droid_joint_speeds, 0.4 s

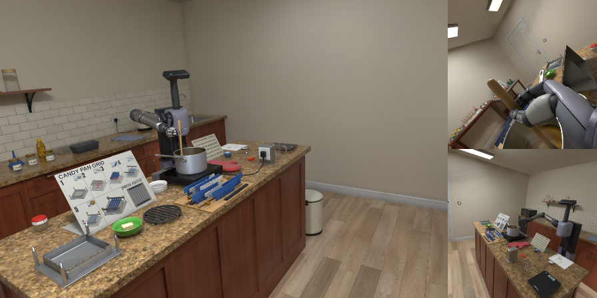R joints 134 60 33 97 -4 33 28, 665 -308 297, 86 50 -5, 50 -87 -4, 10, tips 12 24 105, 18 46 105, 5 46 105, -9 37 46. Torso joints 826. Base. Camera 2352 -1130 657, -80 54 -26, 58 81 -8

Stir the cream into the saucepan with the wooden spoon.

[0.02, -0.04, 0.00, 0.10, 0.05, 0.11, -0.01, 1.00, -0.003, 0.000, 0.001, 0.000, 0.000, 0.000, 0.000, 0.000, 0.000, 0.000, 0.000, 0.000, 0.000, 0.000, 0.000, 0.000]
